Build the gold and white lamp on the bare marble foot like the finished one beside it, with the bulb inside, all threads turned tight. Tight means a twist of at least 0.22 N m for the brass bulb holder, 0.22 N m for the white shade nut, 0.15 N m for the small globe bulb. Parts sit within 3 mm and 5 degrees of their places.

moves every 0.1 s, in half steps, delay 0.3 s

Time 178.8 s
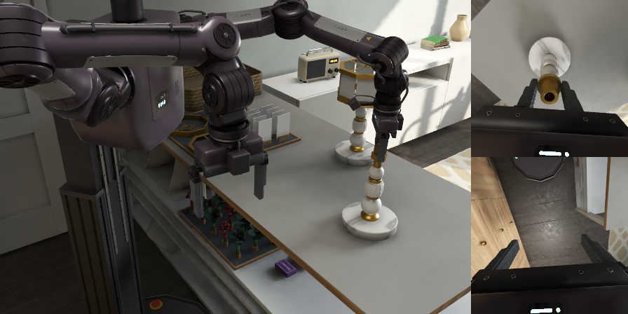C529 R501620426500600500588500548110e432540400 L601655535500600500521500598041e539568573

L496502502500608500500e499498494
L496502500500608500500e502508495
L496502500500608500500
L496502500498608501500e500504496
L496502500498608501500e501508497
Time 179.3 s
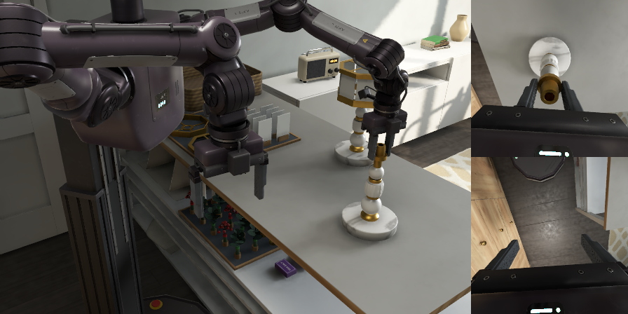C529 R501620426500600500588500548110e432540400 L601655535500600500595500531041e538564571

L494502501500608500500e502508495
L494502501500608500500e502506495
L494502501500608500500e502506495
L494502501500608500500e502508492
L494502501498608501500e503514494
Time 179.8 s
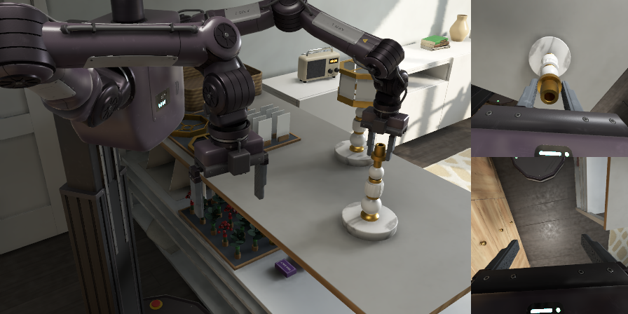C529 R501621426500600500588500548110e432540400 L601655535500600500575500434041e538564572

L494502501498608501500
L495502503500608500500e501504490
L495502503500608500500e502508492
L495502503500608500500e502508492
L495502503500608500500e502508492
